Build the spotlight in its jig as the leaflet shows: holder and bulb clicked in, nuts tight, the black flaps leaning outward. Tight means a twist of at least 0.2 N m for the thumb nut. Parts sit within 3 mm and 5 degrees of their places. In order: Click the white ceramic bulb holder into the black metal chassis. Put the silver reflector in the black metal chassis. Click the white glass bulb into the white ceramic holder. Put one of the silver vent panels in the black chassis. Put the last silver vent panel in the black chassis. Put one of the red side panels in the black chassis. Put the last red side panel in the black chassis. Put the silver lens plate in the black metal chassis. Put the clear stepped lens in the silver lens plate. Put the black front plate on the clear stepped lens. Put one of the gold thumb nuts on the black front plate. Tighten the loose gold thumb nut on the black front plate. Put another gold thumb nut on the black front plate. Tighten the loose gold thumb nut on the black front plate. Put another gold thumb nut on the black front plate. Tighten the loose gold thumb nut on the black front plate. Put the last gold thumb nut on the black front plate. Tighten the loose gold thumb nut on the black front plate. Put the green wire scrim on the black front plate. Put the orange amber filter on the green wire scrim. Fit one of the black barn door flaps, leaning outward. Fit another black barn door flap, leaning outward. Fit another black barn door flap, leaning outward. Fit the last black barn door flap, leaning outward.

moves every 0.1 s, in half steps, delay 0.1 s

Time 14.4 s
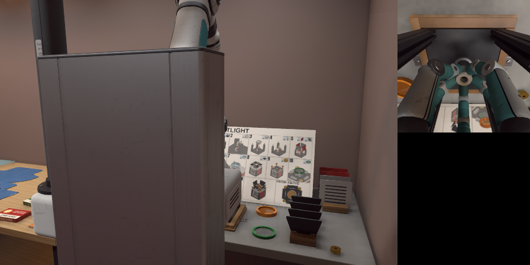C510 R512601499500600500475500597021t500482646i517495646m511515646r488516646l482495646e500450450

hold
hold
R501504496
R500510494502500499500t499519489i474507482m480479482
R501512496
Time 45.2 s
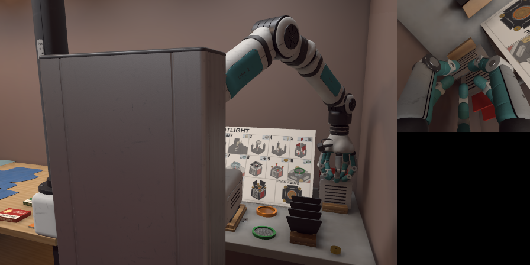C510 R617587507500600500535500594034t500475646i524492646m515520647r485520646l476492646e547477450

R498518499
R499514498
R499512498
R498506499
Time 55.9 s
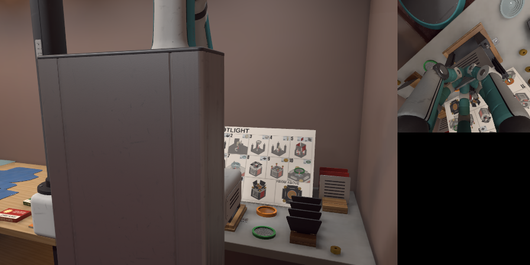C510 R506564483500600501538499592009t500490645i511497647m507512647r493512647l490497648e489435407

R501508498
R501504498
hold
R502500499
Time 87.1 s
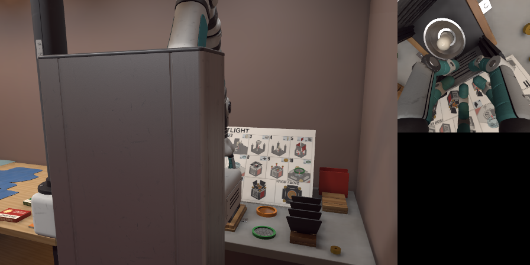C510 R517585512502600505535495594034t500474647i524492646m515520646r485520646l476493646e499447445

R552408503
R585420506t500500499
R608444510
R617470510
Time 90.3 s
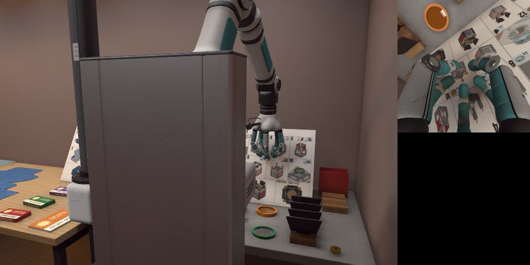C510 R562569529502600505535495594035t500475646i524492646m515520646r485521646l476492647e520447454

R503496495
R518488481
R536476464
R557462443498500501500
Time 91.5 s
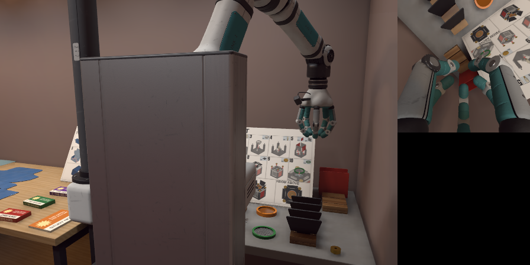C510 R603543508501600503535497593035t500475646i524492646m515520646r485521646l476492647e532447444

R580456574
R567492581498500501500
R555530574
R543572561
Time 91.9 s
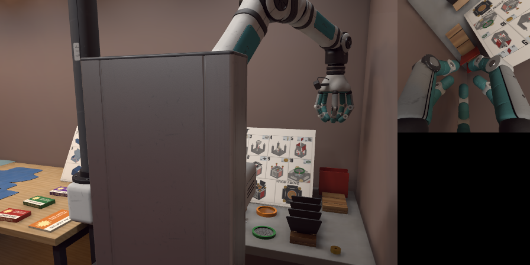C510 R618536520500600500535500594035t500475646i524492646m515520646r485521646l476492647e542457454

R531600548
R521618532
R512624522
R506622513
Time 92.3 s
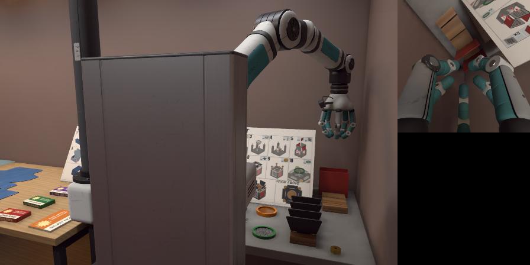C510 R626556531500600500535500594035t500475646i524492646m515520646r485521646l476492647e552472464

R502614506
R499590502
R498562501
R498530499
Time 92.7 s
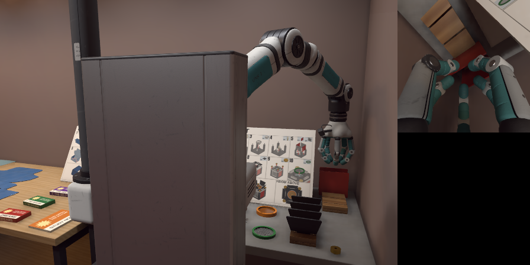C510 R627580533500600500535500594035t500475646i524492646m515520646r485521646l476492647e556481468

R498510499
R498500499
hold
hold
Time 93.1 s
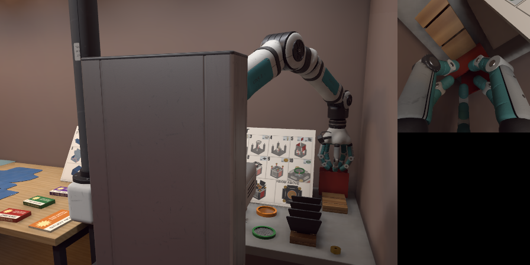C510 R627584533500600500535500594035t500475646i524492646m515520646r485521646l476492647e557483469

hold
hold
hold
R498496499
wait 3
R499504496498500501500
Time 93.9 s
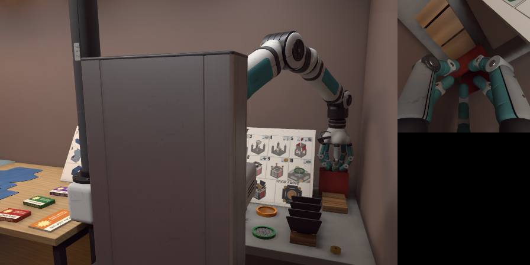C510 R627584533500600500535499594035t500475646i524492646m515520646r485521646l476492647e557483469

R499510496
R498516499
R498520499
R499520498
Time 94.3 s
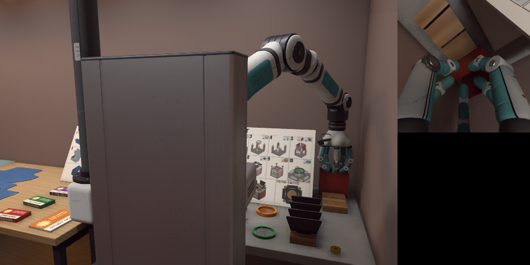C510 R627587533500600499535501594035t500475646i524492646m515520646r485521646l476492647e557485470

R499518498
R499514498
R498512499
hold
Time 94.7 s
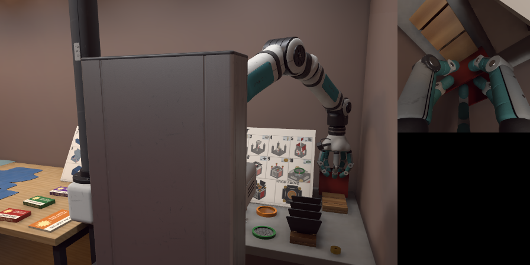C510 R627591533500600500535501594035t500475646i524492646m515520646r485521646l476492647e558487470

hold
hold
Rt500503500i497501500m498497500r502497500l504501500
Rt500504500i496501500m497496500r503496500l505501500
Rt500504500i495501500l505501500
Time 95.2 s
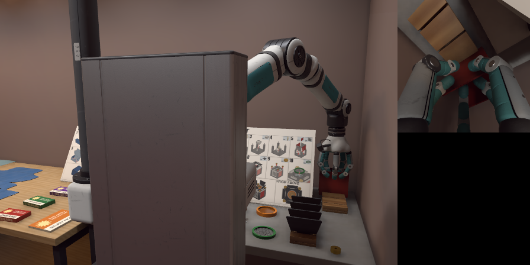C510 R627591533500600500535500594032t500476646i523493647m514519647r486520647l477493647e558487470

Rt500504500i495502500m497496500r503496500l505502500
Rt500504500i495502500m497496500r503496500l505502500
Rt500504501i495502500m497496500r503496500l505502500
Rt500504501i495502500m497496500r503496500l506502500
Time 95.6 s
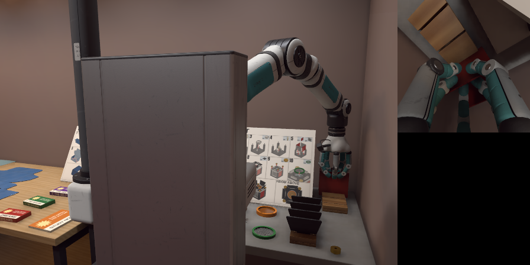C510 R627591533500600500535500594019t500482647i517495647m510514647r489514647l484495647e558487470

Rt500505500i495502500m497496500r503496500l506502500
Rt500506500i495502500m497495500r503496500l506502500
Rt500506499i494502499m500499499r501499499l507502499
Rt500506500i494502499r500500499l508503501
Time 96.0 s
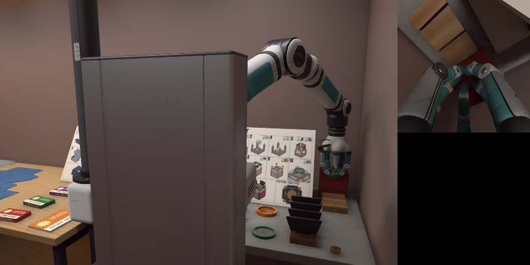C510 R627591533500600500535500594012t500488647i512495648m508512648r491512648l489496648e558487470

Rt500506499i493503499l509503500
Rt500507499i492503501
Rt500504498i492503500m498497499r502497499l508503497
Rt500505496i493502494m497494497r503494497l510503494
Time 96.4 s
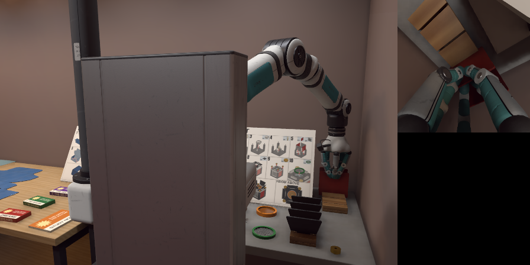C510 R627591533500600500535500594013t500490649i510498651m509514647r491514647l491498651e558487470

hold
Rm497494497r503494497
hold
hold
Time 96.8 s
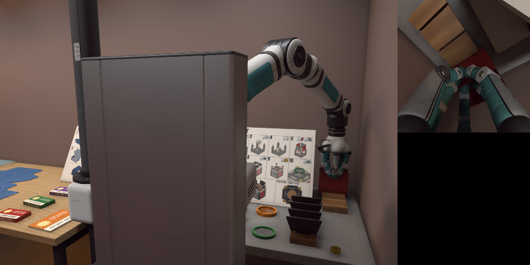C510 R627591533500600499535501594011t500490647i510498647m508513647r492513647l492498650e558487470

R499480498l508503495
R499460496
R495450489t500504497i495502496
R489446476500498500500i495502497
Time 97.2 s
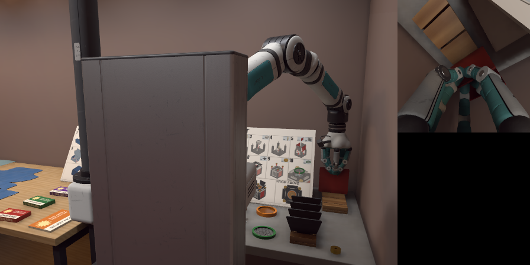C510 R627586532500600500535500594011t500490647i510498647m508513647r492513647l492498650e557485470

R481438451500490500500l508504496
R473430429500484500500t500504498
R465434408500478500500l507504496
R462442396500474500500
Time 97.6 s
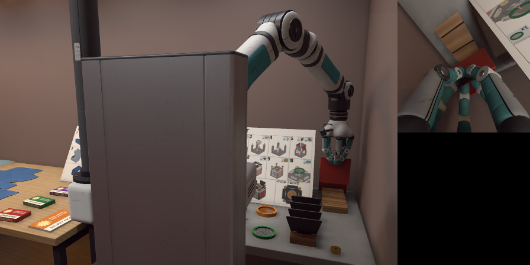C510 R623574521500600500527500596011t500490646i510497647m508513647r493513647l492498650e552471462

R460452390498470501500t500504498
R460460389499468502500t500503498
R459466387499466502500
R457468385498464501500i495503497
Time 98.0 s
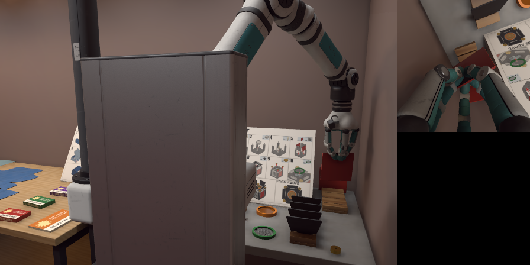C510 R613564495500600500502500600011t500490646i510497647m508513647r493513647l492498650e540451444

R450470389498460501500
R439468396498458501500t500503498
R424466410498456501500l506505496
R408464427498452501500i496503497
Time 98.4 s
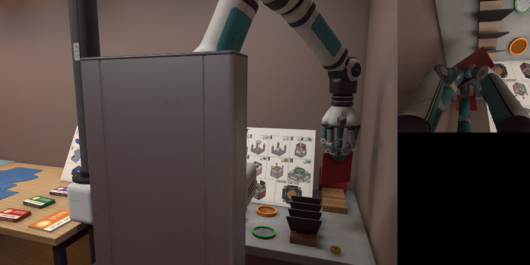C510 R601557473501600500472500596011t500489646i510497647m508513647r493513647l492498649e524440431

R394462454499450502500
R385462481499450502500t500503498
R382466509499454502500
R385468527498458501500l506505497
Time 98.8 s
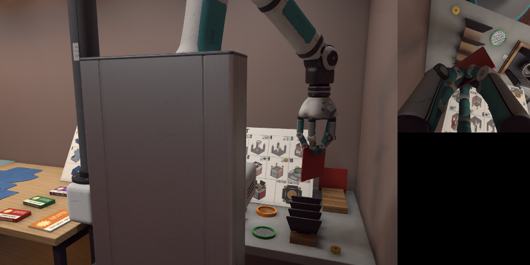C510 R580551467501600500443500582011t500489646i510497647m508513647r493513647l492498649e508436422

R387472543501460502500
R390476554501462502500
R391482558499464502500
R392488560501466502500
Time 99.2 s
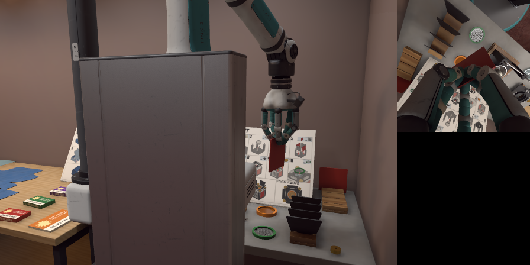C510 R553545478501600500420501561011t500489646i510497647m508513647r493513647l492498650e493436410

R394504559501466504500
R398522558501468504500
R415546547501474502500
R439562535501480502500
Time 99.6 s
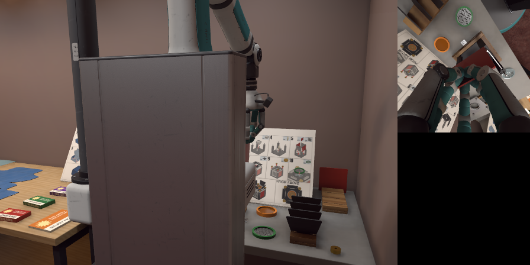C510 R532550489501600500409501541011t500489646i510497647m508513647r493513647l492498650e496436410

R466564521501488502500
R486552510
R497530503502498501500
R500510500
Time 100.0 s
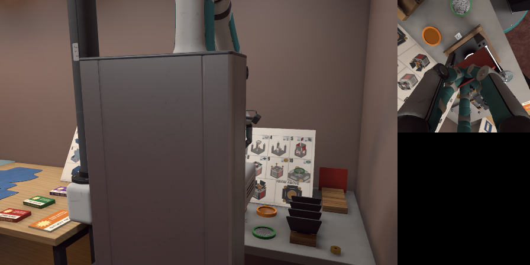C510 R528560492500600499407501536011t500489646i510497647m508513647r493513647l492498650e499435417

Rt500502498
Rl505505496
hold
hold
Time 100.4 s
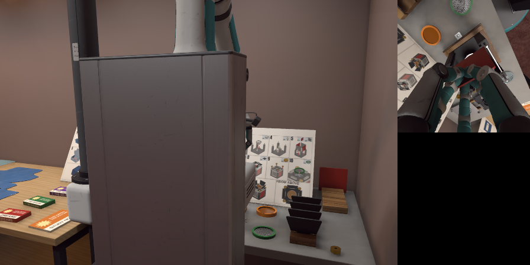C510 R527561493500600500407500536011t500489645i510497647m508513647r493513647l492498649e499435418

hold
hold
R502500499
hold
hold
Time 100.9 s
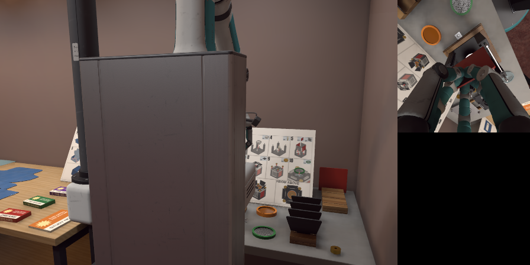C510 R528561493500600500407500536011t500489645i510497647m508513647r493513647l492498649e499435418

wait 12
Ri497504497
hold
hold
hold
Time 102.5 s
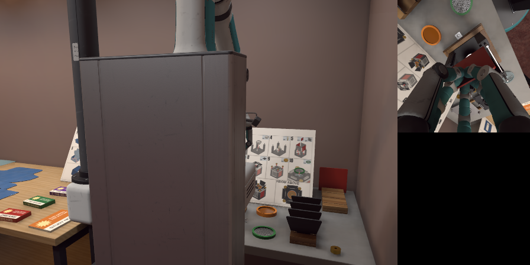C510 R528561493500600500407500536011t500489645i510497646m508513647r493513647l492498649e499435418

Ri497503498
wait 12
Ri496503498
hold
hold
R502504499501502498500
R502508499502504493500
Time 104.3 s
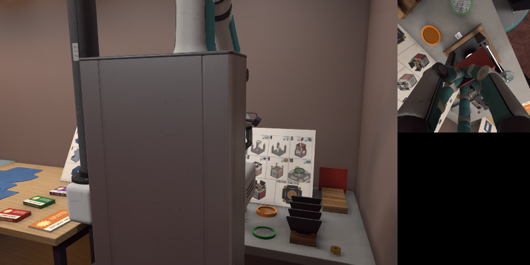C510 R528561493500600500407500536011t500489645i510497647m508513647r493513647l492498649e499435418

R502508499
R501508498499502498500
R501508498
R502510499
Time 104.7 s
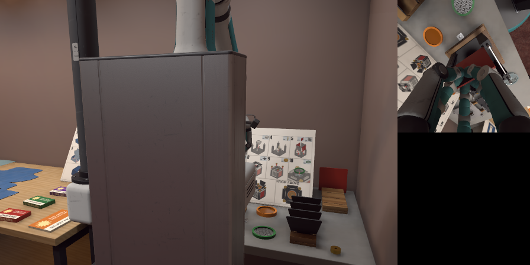C510 R528563493503600501407503538011t500489645i510497647m508513647r493513647l492498649e499435419

R502510499
R501510498
hold
hold
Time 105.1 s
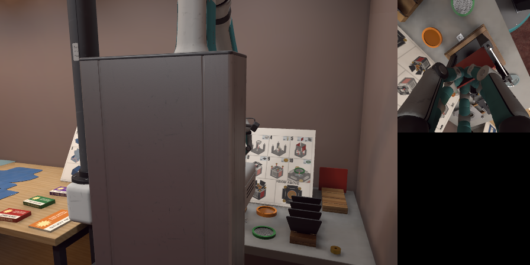C510 R528565493503600500408503538011t500489645i510497647m508513647r493513647l492498649e500435421

hold
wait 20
R502508499
R502520499
R499534498
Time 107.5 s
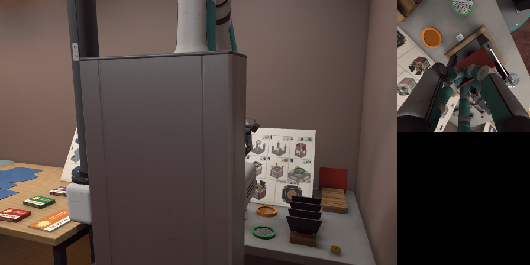C510 R528566493503600501408503538011t500489645i510497647m508513647r493513647l492498649e500436421

R499546498
R501554498
R501556498
R501554498
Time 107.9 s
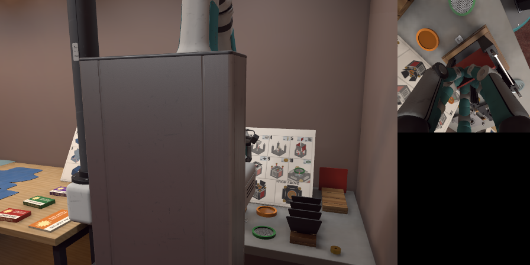C510 R528577493503600500408503538011t500489645i510497647m508513647r493513647l492498649e504437433

R499548498
R499538498
R501526498
R501516498
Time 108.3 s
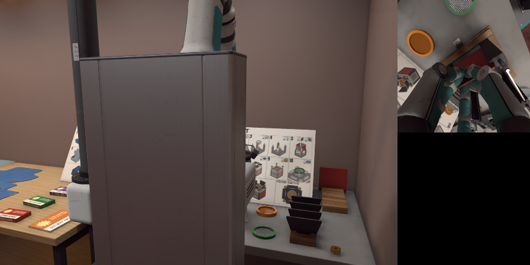C510 R528587493503600500408503538011t500489645i510497647m508513647r493513647l492498649e507439440

R501508498
hold
hold
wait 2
Rl505506497
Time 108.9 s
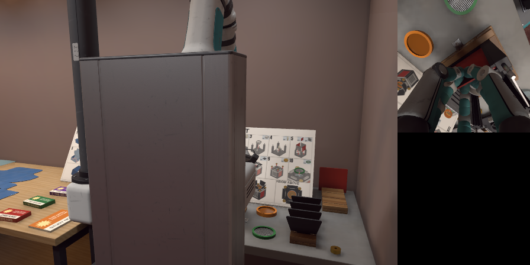C510 R528589493503600501408503538011t500489645i510497647m508513647r493513647l492498649e508440442

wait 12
Rt500500499i499503498m499496498r501496498l502505498
Rt500492500i506500500m502501499r497501499l493502499
Rt500485501i514498501m505506500r494505500l480498502
Rt500485501i515497501m506507500r493506500l479497501
Ri513496501m506506501r493506501l484496498
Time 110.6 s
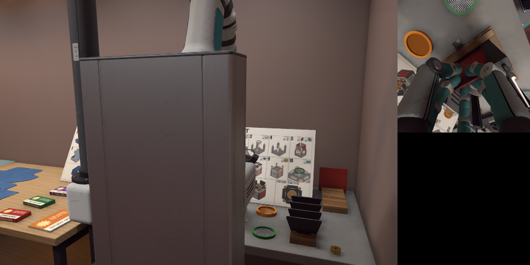C510 R528589493503600501408503538024t500478646i517496647m511516646r489516646l482497650e508440442

Rt500497500i506497500m503503500r497503500l494497497
Ri501499500l500498498
Rt500501501l502499500
Rt500502500i499500500l503499500
Rt500502500i499499500
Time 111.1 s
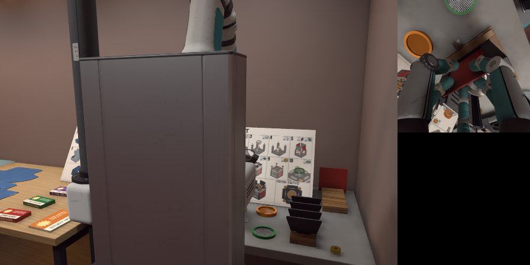C510 R528589493503600500408503538035t500473646i525494647m514520646r485520646l474494647e508440442

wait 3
Ri499500499l501499499
hold
Rt500501501i499500500l501499500
hold
hold
R501494498
R501472498t500499500i501499500r500501500l499500500
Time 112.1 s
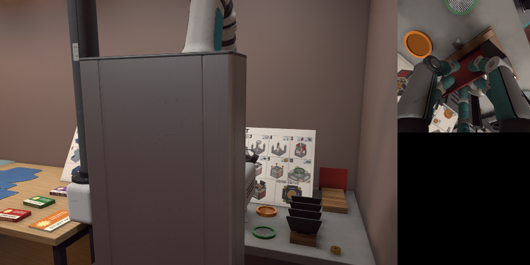C510 R528589493503600500408503538033t500476647i523493647m514520646r485520646l477492647e508440442

R501444498
R507410496500502500500
R519388493500504500500
R536380486500510500500
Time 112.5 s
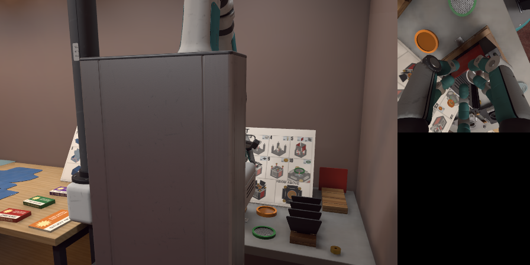C510 R529575493504600501408503539034t500475647i524492647m514520646r485520646l476492647e504437431

R554386479501516502500
R580406473499522502500
R601428467498528501500
R616460461498532501500
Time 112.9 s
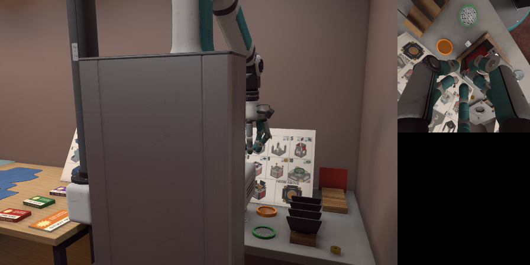C510 R542553488503600501414502550034t500475647i524492647m514520646r485520646l476492647e497435414

R623488457498534501500
R627512458498534501500
R627526464499536498500
R627536479499538498500
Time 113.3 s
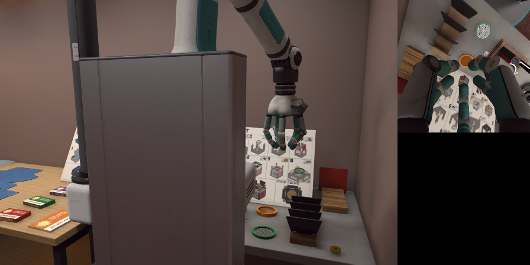C510 R567551479501600500428501570034t500475647i524492647m514520646r485520646l476492647e501435419

R626540498499542498500
R622544521499546498500
R615546544499546498500
R604546565500546500500
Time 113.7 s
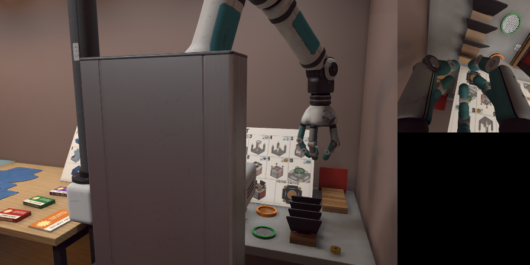C510 R596561483501600499457501590034t500475647i524492647m514520646r485521646l476492647e525442435

R594546581500546500500
R585544593501544498500
R576544600501542498500
R567542604501542498500
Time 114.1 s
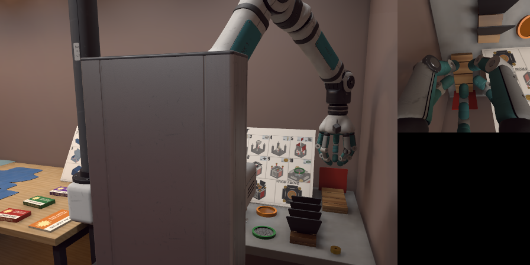C510 R612569499500600499484501599034t500475647i524492647m514520646r485521646l476492647e540451446

R560540608502540499500
R555536612502538499500
R550536609504536499500
R541532599503530497500
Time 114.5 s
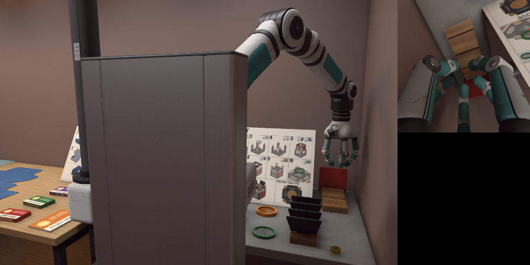C510 R625577522499600499513501599034t500475647i524492647m514520646r485521646l476492647e553470461

R531528587501526498500
R527524578502524499500
R521520565502520499500
R517514547501514498500
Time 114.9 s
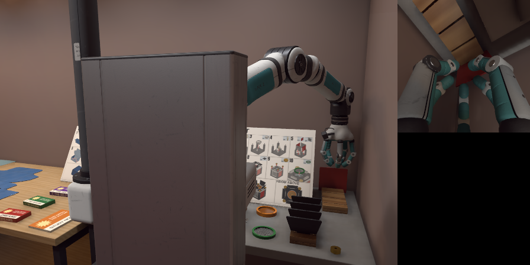C510 R632582540499600499531501595034t500475647i524492647m514520646r485521646l476492647e559492472

R507506525
R500502506502502499500
hold
hold
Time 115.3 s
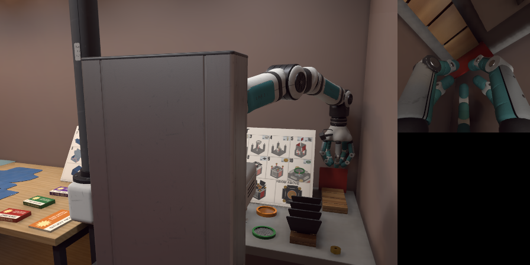C510 R634584545500600500536500593034t500475647i524492647m514520646r485521646l476492647e561504476

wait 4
R496498499
hold
hold
hold
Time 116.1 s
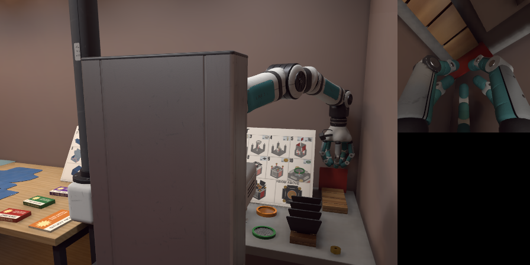C510 R634584545500600500536500593034t500475647i524492647m515520646r485521646l476492647e561503476

R499502496
R499508498
R499516498
R499520498
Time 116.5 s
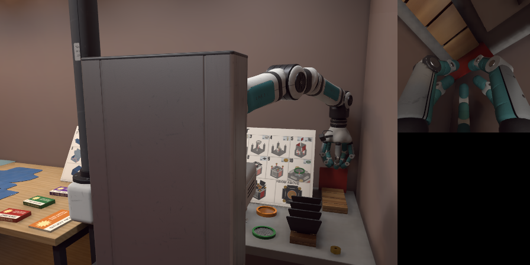C510 R634586545500600500536500593034t500475647i524492647m515520646r485521646l476492647e561504476

R497520497
R497520497
R498516499
R499510498
